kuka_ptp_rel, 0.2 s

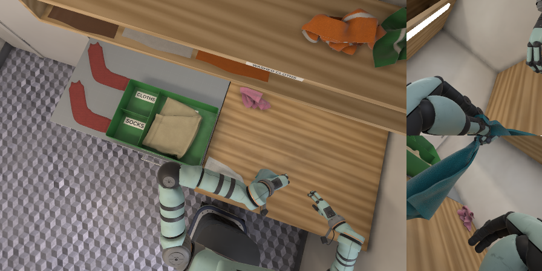R joints 29 51 12 126 106 -95 23, 469 -241 991, 23 23 -94, 65 68 33, 44, tips 13 11 105, 17 68 105, 3 68 105. L joints 126 55 -86 118 81 -57 83, 482 -45 1109, 28 -18 -94, -69 64 -33, 0, tips 13 -34 106, 18 -42 105, 4 -43 106. Torso joints 190. Base. Camera 343 229 2073, 19 8 -98, 39 -92 0

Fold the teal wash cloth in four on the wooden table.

R: PTP_REL {A1 -2.16, A2 -1.13, A3 0.90, A4 1.93, A5 -2.13, A6 0.32, A7 0.69}
R: GRIP(44.3)
L: PTP_REL {A1 -0.18, A2 1.23, A3 0.61, A4 -0.06, A5 1.06, A6 1.01, A7 -0.05}
L: GRIP(0.5)
